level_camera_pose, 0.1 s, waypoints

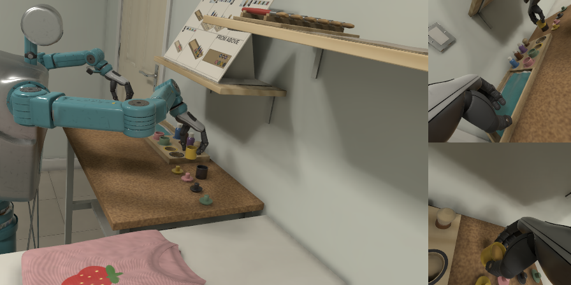R -11 475 1324, 1 100 0, 99 -1 -12, 35, tips 15 22 124, 22 72 126, 4 72 125. L -354 441 1732, 17 98 0, -98 17 3, 23, tips 15 -28 124, 21 -65 125, 4 -66 125. Base. Camera 563, 5 32 95, 99 -15 0
R497619581501600500599499488035t500500500i500500500m500500500 L412610683517598500402517503023t500500500i500500500m500500500 B500500500

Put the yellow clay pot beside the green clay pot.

R491619590500600501599500488021t502515496i499490498m500495499 L411610683518598500402518503024i500499500m500499500 B500501500
